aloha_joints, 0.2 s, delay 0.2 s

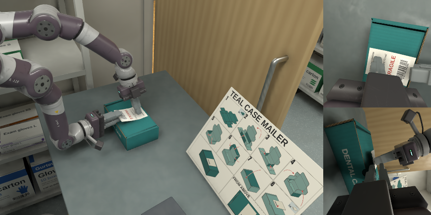R joints -29 50 69 58 17 -82 -90, 530 1 89, 97 21 -9, 9 2 100, 14. L joints -14 69 7 55 19 39 -88, 617 6 82, 15 -24 -96, -99 -5 -14, 0. Torso joints 824. Base. Camera 266 -808 846, 38 67 -64, 89 -46 4
[-0.241, 1.208, 0.123, 0.954, 0.327, 0.672, -1.533, 0.00, -0.509, 0.881, 1.208, 1.010, 0.293, -1.436, -1.579, 0.15, 0.824, 0.000, 0.000, 0.000]

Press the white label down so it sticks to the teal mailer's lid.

[-0.243, 1.167, 0.133, 0.988, 0.329, 0.670, -1.534, 0.00, -0.470, 0.702, 1.346, 1.192, 0.251, -1.568, -1.541, 0.39, 0.824, 0.000, 0.000, 0.000]
